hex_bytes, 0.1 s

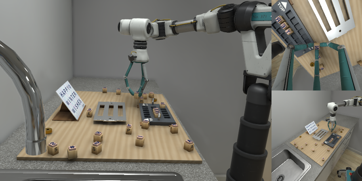R 23 278 1041, 0 100 0, -55 0 84, 20, tips 0 -18 199, 16 9 199, -11 7 198. Base. Camera 360, 1 25 97, 100 -5 0

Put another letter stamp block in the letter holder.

7F16F380D8037FF6ADF8D800800800800800800800800800800800800
